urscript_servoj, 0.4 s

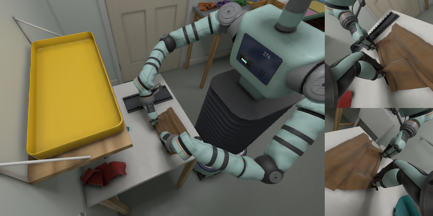R joints 62 37 -56 80 105 -68 -22, 527 -50 37, 0 0 -100, 12 99 0, 0, tips 13 33 105, 16 44 106, 5 40 106. L joints 45 29 -30 88 90 -88 -10, 518 78 37, 0 0 -100, -27 96 0, 0, tips 13 -34 105, 18 -46 106, 4 -39 106. Torso joints 227. Base. Camera 673 336 709, -26 -53 -80, -91 40 3
servoj([1.0809, 0.6416, -0.9697, 1.4008, 1.8392, -1.1947, -0.3782]) # right
rq_move(255) # right
set_thumb([0.013, 0.033, 0.105]) # right
set_index([0.016, 0.044, 0.106]) # right
set_middle([0.005, 0.040, 0.106]) # right
servoj([0.7925, 0.5021, -0.5241, 1.5420, 1.5713, -1.5326, -0.1663]) # left
rq_move(255) # left
set_thumb([0.013, -0.034, 0.105]) # left
set_index([0.018, -0.046, 0.106]) # left
set_middle([0.004, -0.039, 0.106]) # left
set_torso([0.227])
set_base([0.000, 0.000, 0.0000])

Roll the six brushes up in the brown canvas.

servoj([1.0872, 0.6930, -0.9748, 1.5073, 1.8227, -1.1959, -0.2744]) # right
set_thumb([0.015, 0.053, 0.098]) # right
set_index([0.016, 0.032, 0.101]) # right
set_middle([0.004, 0.034, 0.103]) # right
servoj([0.7936, 0.5343, -0.5306, 1.6207, 1.6016, -1.5657, -0.0876]) # left
set_thumb([0.014, -0.051, 0.098]) # left
set_index([0.017, -0.035, 0.101]) # left
set_middle([0.004, -0.032, 0.102]) # left
